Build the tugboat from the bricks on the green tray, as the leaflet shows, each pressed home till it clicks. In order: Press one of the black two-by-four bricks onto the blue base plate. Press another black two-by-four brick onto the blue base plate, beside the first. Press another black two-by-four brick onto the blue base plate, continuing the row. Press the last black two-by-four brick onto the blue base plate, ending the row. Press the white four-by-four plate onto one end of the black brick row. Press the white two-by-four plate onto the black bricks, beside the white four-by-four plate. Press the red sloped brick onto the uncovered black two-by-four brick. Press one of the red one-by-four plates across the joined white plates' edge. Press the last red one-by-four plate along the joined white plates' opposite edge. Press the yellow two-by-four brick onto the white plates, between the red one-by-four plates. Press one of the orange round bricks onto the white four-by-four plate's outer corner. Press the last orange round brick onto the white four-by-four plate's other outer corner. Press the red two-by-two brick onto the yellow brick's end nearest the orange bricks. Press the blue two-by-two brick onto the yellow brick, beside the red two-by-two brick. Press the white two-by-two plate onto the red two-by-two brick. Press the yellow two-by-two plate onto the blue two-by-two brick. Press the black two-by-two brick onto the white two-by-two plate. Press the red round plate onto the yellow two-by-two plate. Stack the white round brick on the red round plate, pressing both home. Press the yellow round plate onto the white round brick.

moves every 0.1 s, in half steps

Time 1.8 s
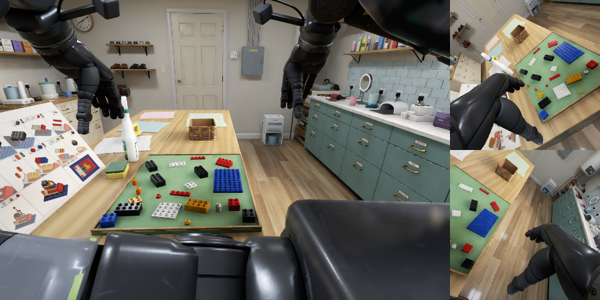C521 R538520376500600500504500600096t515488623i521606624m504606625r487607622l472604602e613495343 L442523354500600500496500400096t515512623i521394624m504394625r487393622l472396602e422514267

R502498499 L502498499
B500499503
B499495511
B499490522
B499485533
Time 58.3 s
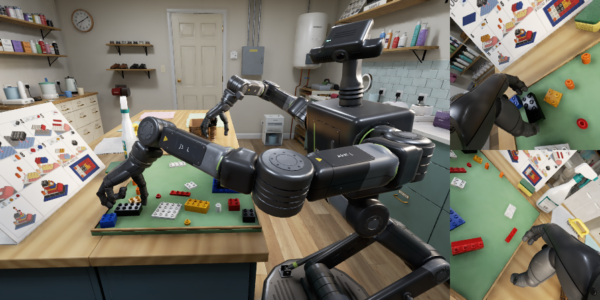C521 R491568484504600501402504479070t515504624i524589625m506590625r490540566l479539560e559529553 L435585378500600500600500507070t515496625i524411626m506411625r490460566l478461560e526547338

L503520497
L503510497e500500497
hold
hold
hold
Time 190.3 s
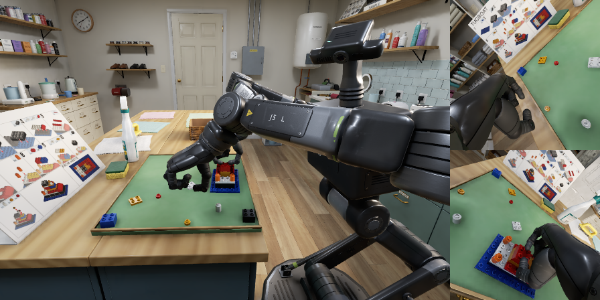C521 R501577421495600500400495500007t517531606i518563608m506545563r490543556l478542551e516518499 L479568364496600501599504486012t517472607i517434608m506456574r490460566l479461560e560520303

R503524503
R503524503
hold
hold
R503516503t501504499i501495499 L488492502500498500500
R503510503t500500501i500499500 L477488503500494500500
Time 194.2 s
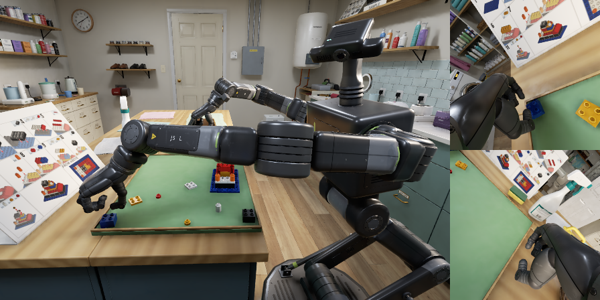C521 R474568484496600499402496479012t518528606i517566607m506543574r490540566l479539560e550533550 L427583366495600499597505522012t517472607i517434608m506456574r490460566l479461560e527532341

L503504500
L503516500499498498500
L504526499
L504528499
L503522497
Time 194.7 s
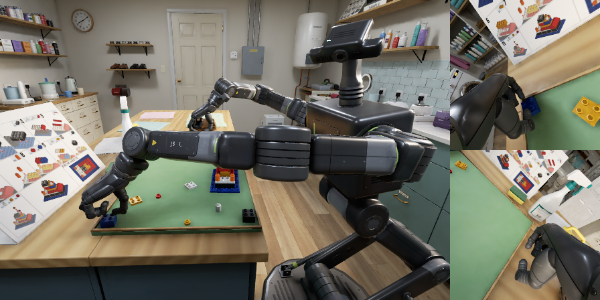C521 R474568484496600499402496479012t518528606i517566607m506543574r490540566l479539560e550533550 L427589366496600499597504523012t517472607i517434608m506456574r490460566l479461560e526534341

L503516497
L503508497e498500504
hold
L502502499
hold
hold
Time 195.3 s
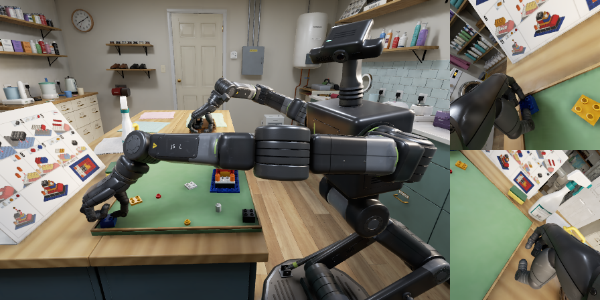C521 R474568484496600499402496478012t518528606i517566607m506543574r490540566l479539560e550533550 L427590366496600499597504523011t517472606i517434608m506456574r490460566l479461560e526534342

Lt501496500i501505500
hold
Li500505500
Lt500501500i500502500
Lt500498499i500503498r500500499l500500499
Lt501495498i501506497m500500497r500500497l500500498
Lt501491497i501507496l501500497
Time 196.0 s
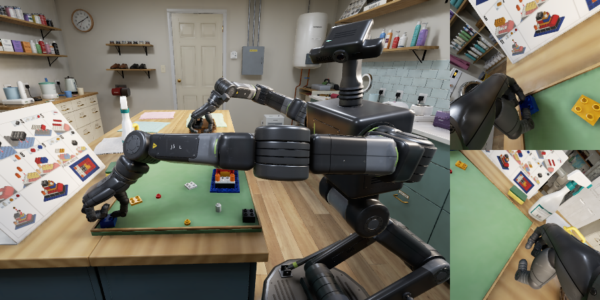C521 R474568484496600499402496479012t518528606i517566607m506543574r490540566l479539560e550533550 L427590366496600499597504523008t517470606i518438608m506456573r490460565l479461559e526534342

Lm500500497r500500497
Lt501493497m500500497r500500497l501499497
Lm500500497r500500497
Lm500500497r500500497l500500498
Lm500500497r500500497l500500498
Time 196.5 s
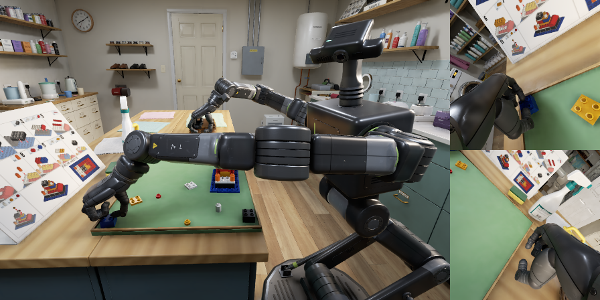C521 R474568484496600499402496478012t518528606i517566607m506543574r490540566l479539560e550533550 L427590366496600499597504523008t517469606i518437608m507456568r490460560l479460555e526534342

hold
L502500499m500500497r500499498l500499498
L507490502
L515478509501502502500
L531464521t501495498i501507497m500499498r499499499l500499499
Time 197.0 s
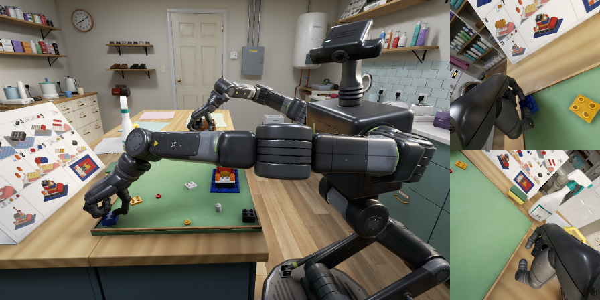C521 R474568484496600499402496478012t518528606i517566607m506543574r490540566l479539560e550533550 L428588368496600499597504522007t517469606i518438608m507456564r490459558l479459552e526533341

L546454534500504500500t501495497
L564448549500506500500t501494497r500499499
L575444560500508500500i502508496r500499499e522446482
L587442568502510499500t500493496
L597440576500510497500t501492496i502510496r500499499
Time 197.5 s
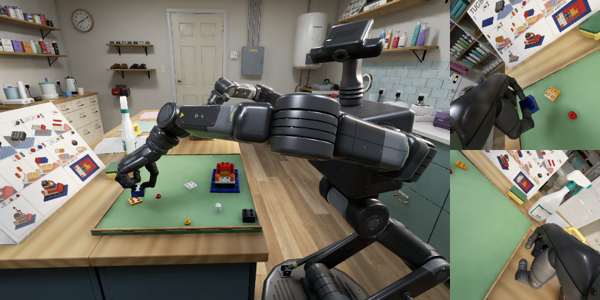C521 R474568484496600499402496479012t518528606i517566607m506543574r490540566l479539560e550533550 L445575382495600499599505516008t518469606i518438608m507455562r490458556l478459551e532521335

L602442579502510499500t500492496
L602444582500510500500e521448506
L604450582499512498500e520448512
L607454585499512498500e517452520
L608460587500512497500e512460524
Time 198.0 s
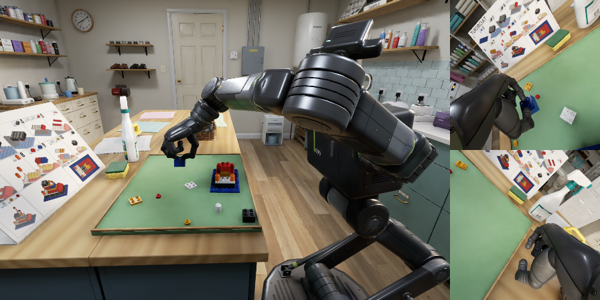C521 R474568484496600499402496478012t518528606i517566607m506543574r490540566l479539560e550533550 L470563403495600499600505507008t518469607i518438609m507455562r490457556l478459551e537509336

L608468587502510499500e510460534
L610478589502512499500e508462540
L608492587500512497500e503468547
L598516577500510497500e495480551
L582534565502508499500
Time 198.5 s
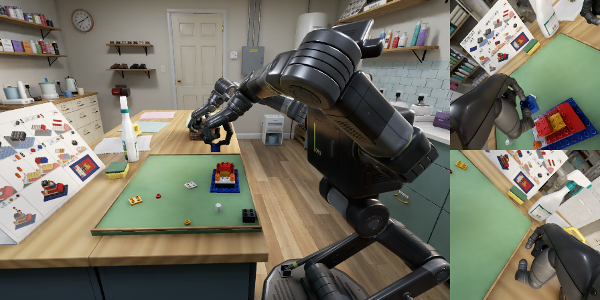C521 R474568484496600499402496479012t518528606i517566607m506543574r490540566l479539560e550533550 L495562424495600500600505499008t518469607i518438609m507455562r490457556l478459551e539500346

L557550544500506500500
L534554526
L516548510
L508534504502502499500
L504516499
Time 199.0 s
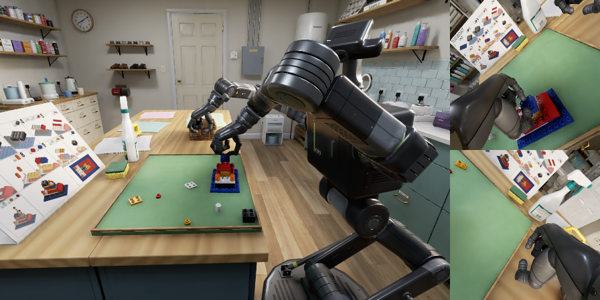C521 R474568484496600499402496478012t518528606i517566607m506543574r490540566l479539560e550533549 L501573430496600500600504496008t518469607i518438609m507455562r490457556l478459551e535503352

hold
hold
hold
L502504493500498500500
L502510490
L504512489500498500500
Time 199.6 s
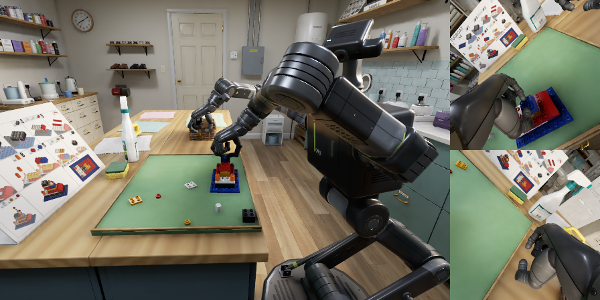C521 R474568484496600499402496478012t518528606i517566607m506543574r490540566l479539560e550533550 L501574429496600500600504497008t518469607i518438609m507455562r490457556l478459551e534504352

L502510493
L499504496
L497502497
L502500496
L506500495e504494502
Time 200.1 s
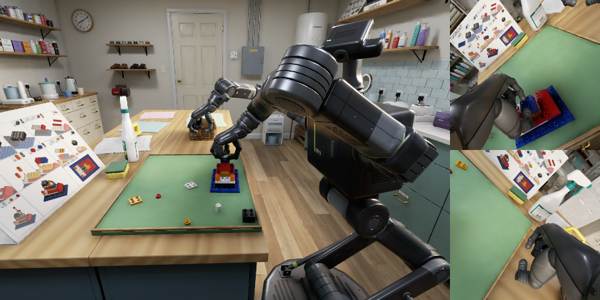C521 R474568484496600499402496478012t518528606i517566607m506543574r490540566l479539560e550533550 L501576428496600500600504497008t518469607i518438608m507455562r490457556l478459551e534505351

L503500495
L498500494
L501500494
L506500495
L506500498
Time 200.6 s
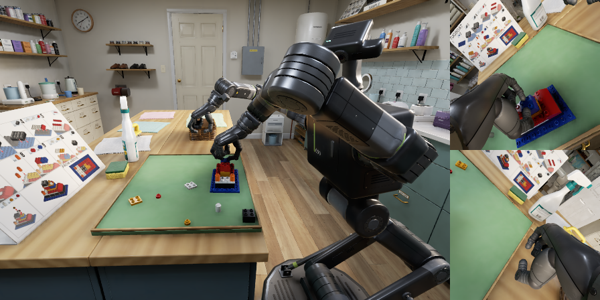C521 R474568484496600499402496479012t518528606i517566607m506543574r490540566l479539560e550533550 L501576427496600500600504497008t518469607i518438609m507455562r490457556l478459551e534504351

L503502500
L501506502
L503510500
L502514499
L502520499
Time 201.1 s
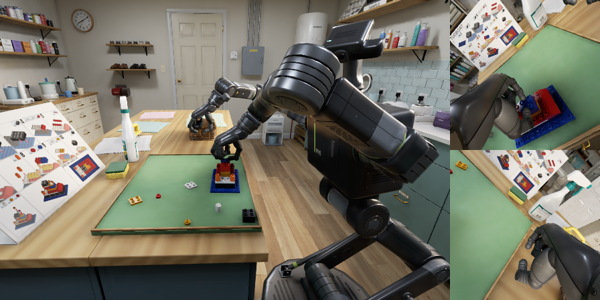C521 R474568484496600499402496478012t518528606i517566607m506543574r490540566l479539560e550533550 L501577428495600501600505497008t517469606i518438608m507455562r490457556l478459551e534504351

L502522499
L502522499
hold
L500522500
hold
R499498498
hold
L502518499t501496499i501505498
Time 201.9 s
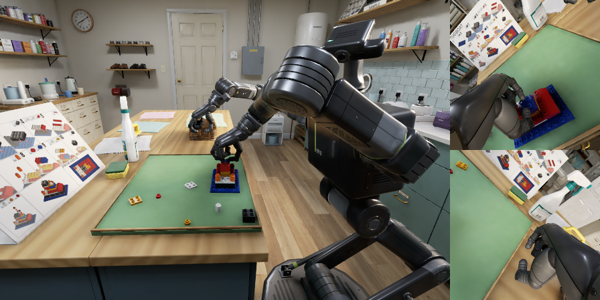C521 R475568484496600499402496478012t518528606i517566607m506543574r490540566l479539560e550533550 L501577428495600501600505497008t517469605i518437607m507455562r490457556l478459551e534505351

L502512499t500500501i500501500
L500506500t500501500i500499500
L500500500t500503501i500499501
L500498500t500503501i500498500
L502496499
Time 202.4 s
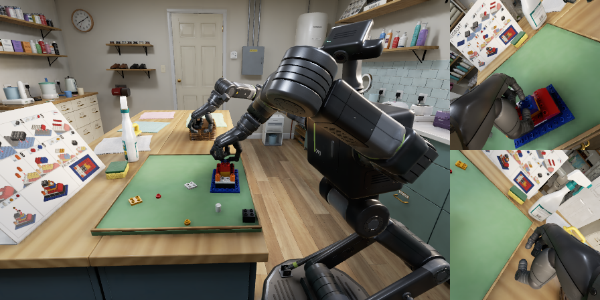C521 R474568484496600499402496479012t518528606i517566607m506543574r490540566l479539560e550533550 L501577428496600500600504497010t517471605i518436607m507455562r490457556l478459551e534505351

L502490499500498500500t500502500i499498500
L499482496
L488474492501490502500m500501503r500501502l500501501
L474472485501482502500t500500501i500499501m500501506r500501504l501503503e508486506
L458478478500470500500r500503505l500502505
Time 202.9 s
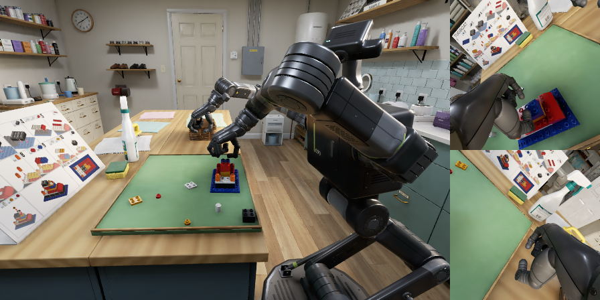C521 R474568484496600499402496479012t518528606i517566607m506543574r490540566l479539560e550533550 L498573427496600500600504503013t517473606i517434607m507456565r490458558l478460552e535503351

L443488472500462500500m500500506r500501506
L434502467500454500500m500500506l500500502
L424514462498448501500r500499503l501500502
L424528462498448501500m500500503r500500502e479524538
L431538466498452501500r500500502l500500502e478530539
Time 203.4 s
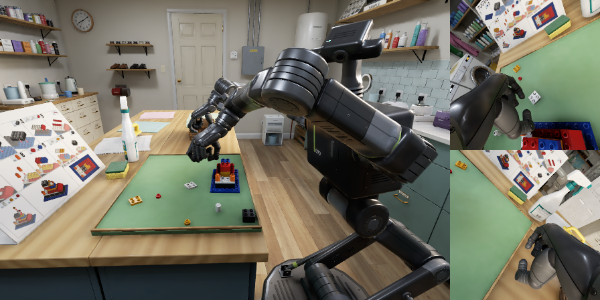C521 R474568484496600499402496479012t518528606i517566607m506543574r490540566l479539560e550533550 L482575418496600498591504541013t517473606i517434608m507456574r490459564l479461557e532506357

L446544472500462500500l500500502e478534533
L463548481500474500500e482532525
L480540488500486503500e486528514
L492530494500492503500e491520508
L499518496e494514502
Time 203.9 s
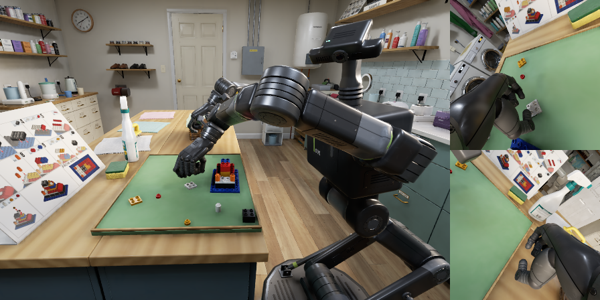C521 R474568484496600499402496478012t518528606i517566607m506543574r490540566l479539560e550533550 L473586414496600497580504560013t517473606i517433608m507456574r490459566l479461559e528513362

L502508499e498504504
hold
hold
hold
L502510496
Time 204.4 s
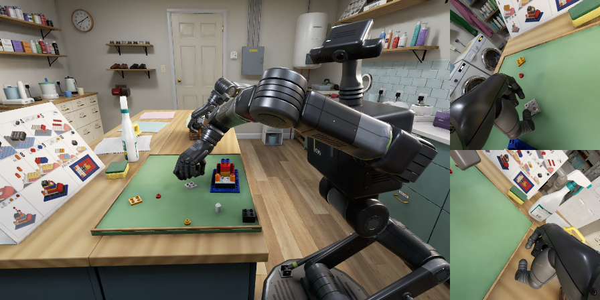C521 R474568484496600499402496479012t518528606i517566607m506543574r490540566l479539560e550533550 L472587414496600497580505560013t517473606i517433608m507456574r490459566l479461559e527514362

L503520495502498499500
L503528495
L503526497
L502520499
L502512499
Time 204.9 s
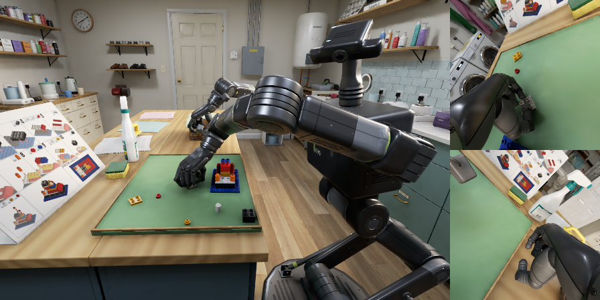C521 R474568484496600499402496478012t518528606i517566607m506543574r490540566l479539560e550533550 L473593413497600498579504561013t517473606i517433608m507456574r490459566l479461559e526517362

hold
Lt501500500
Li500501500
hold
hold
Lt500495501
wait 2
Lt500500499i500503498
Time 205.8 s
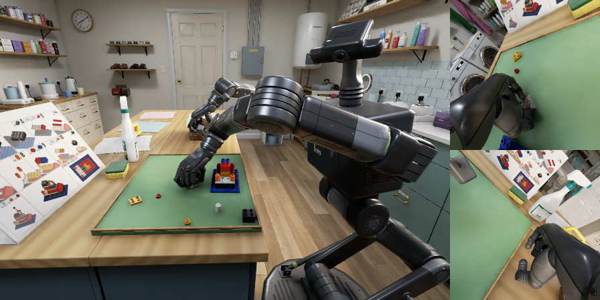C521 R474568484496600499402496479012t518528606i517566607m506543574r490540566l479539560e550533550 L473593414497600498579504561010t517470607i517433608m507456574r490459566l479461559e526517362

Lt501499499i501505498m500500498r500500498l500500499
Lt501498498m500500497r500500497l500500498
Lt501496499i501504499m500500497l501500497
Lt501495499i501504499m500500497r500500497
Lt501494499i501505499m500500497r500500497l501499498
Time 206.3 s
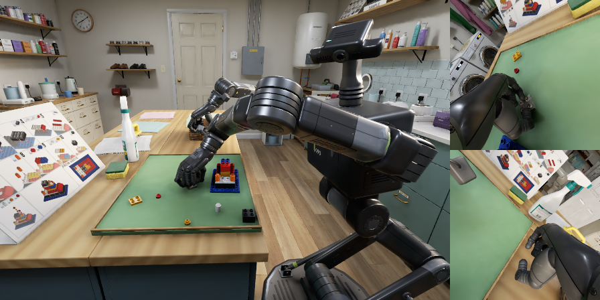C521 R474568484496600499402496478012t518528606i517566607m506543574r490540566l479539560e550533550 L473593413497600498579504561008t517469606i518437607m507456571r490460562l479461556e526517362

Lt501494498i501506498m500500497l500500498
Lt501493497i501507497m500500497r500500497l500500498
Lt501492497i501508497m500500497l500500498
Lt501491497m500500497r499499498l500499498
hold
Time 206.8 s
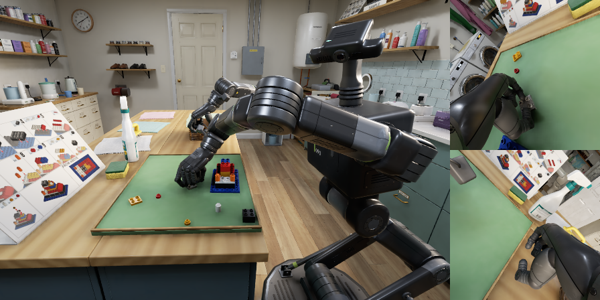C521 R474568484496600499402496478012t518528606i517566607m506543574r490540566l479539560e550533550 L473593413497600498579504561008t517469606i518437607m507456566r490459559l479460553e526517362

L503490497i501508496m500499498r500499498l500499498
L503476497500502500500
L508456501500504500500
L517442502500510500500t501491496i502509496m500499499r499499499l500499499e515466490
L534432503498520501500e522456479
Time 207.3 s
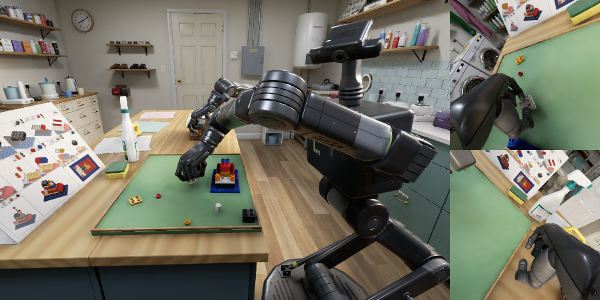C521 R474568484496600499402496478012t518528606i517566607m506543574r490540566l479539560e550533550 L474586414497600498581504558008t518469607i518437608m507455563r490458557l478459551e528513361

L550426508498532501500e529450466
L569432511500542500500e533450455
L581444513500550500500
L581460513500552500500
L575476513500550500500
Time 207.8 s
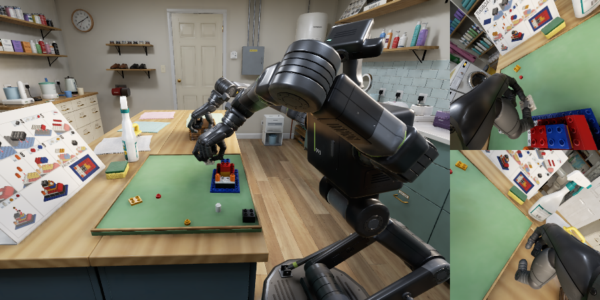C521 R474568484496600499402496479012t518528606i517566607m506543574r490540566l479539560e550533550 L490572417495600498596505526008t518469607i518438608m507454563r490458556l478458551e535503350

L562488509502540499500
L548496507502532499500
L535504505500522500500e507498486
L524508504500514500500
hold
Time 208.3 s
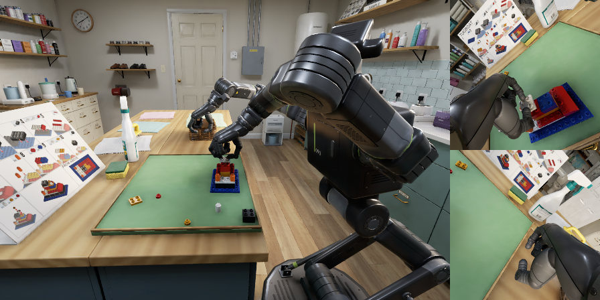C521 R474568484496600499402496478012t518528606i517566607m506543574r490540566l479539560e550533550 L501572419495600500600505501008t518469607i518438608m507454563r490458556l478458551e538502344

L504500499502502499500
hold
hold
L502504499500502500500
L502510499500506500500
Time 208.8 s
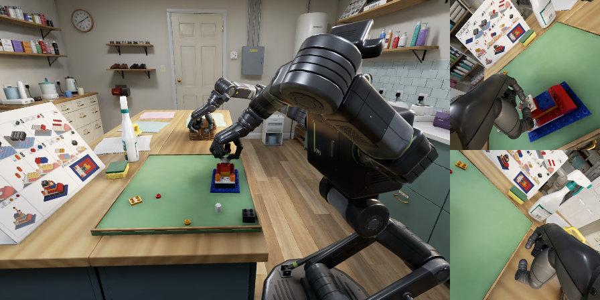C521 R474568484496600499402496479012t518528606i517566607m506543574r490540566l479539560e550533550 L501572420495600500600505499008t518469607i518438608m507454563r490458556l478458551e538502343

L503514500
L501510502
L504506502
L506502498
L502502496
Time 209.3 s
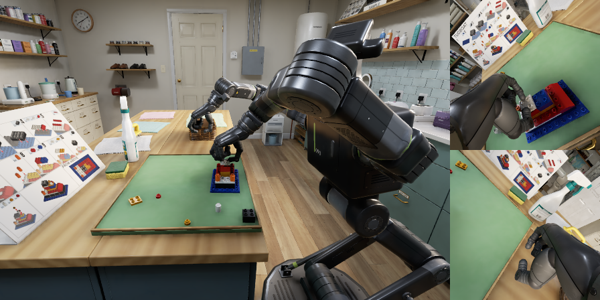C521 R474568484496600499402496478012t518528606i517566607m506543574r490540566l479539560e550533550 L501574420495600500600505497008t518469607i518437608m507454563r490458556l478458551e537503343

L498502494
L501502494
L505502493
L502502493
L498502494
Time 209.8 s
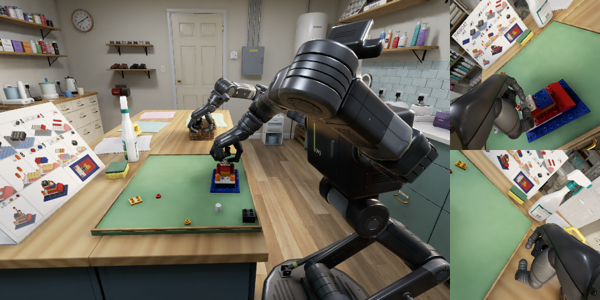C521 R474568484496600499402496479012t518528606i517566607m506543574r490540566l479539560e550533550 L501575420495600501600505497008t518469607i518437608m507454563r490458556l478458551e537504342

L500502497
L502502499
L504508499
L504512499
L504516499
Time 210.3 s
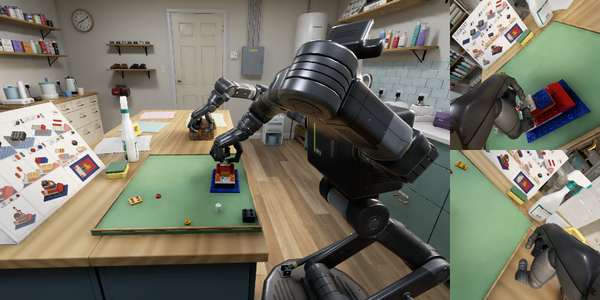C521 R474568484496600499402496478012t518528606i517566607m506543574r490540566l479539560e550533550 L501575420495600501600505497008t518469606i518437608m507454563r490458556l478458551e537504343

L503518497
L503520497
L502524499
L502524499
hold
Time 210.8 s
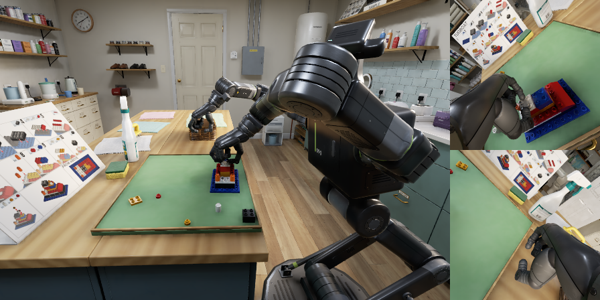C521 R475568484496600499402496478012t518528606i517566607m506543574r490540566l479539560e550533550 L501576420495600501600506497008t517468605i518436607m507454563r490458556l478458551e536505343

hold
L502516499t500496499i500505499
L502510499t500500501i500501500e501496507
L502504499t500501500i500499500
L500500497t500502500i500498500
L502498499t500503501
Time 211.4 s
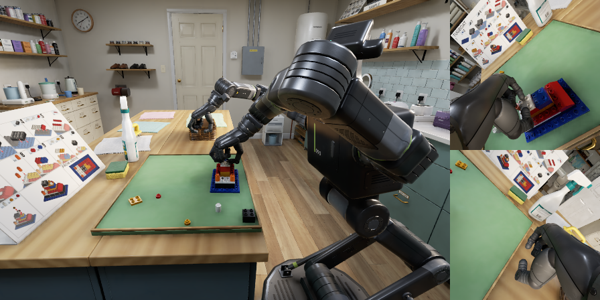C521 R474568484496600499402496479012t518528606i517566607m506543574r490540566l479539560e550533550 L501576420496600500600504497009t517469604i518436606m507454563r490458556l478458551e537504343

L500494497t500502501
L499486496i500499501
L492476494500496500500t500501500m500500501
L476472486500492500500t500501500m500501504r500501502l500501501
L454474479500486500500m500501505r501503503l501503503
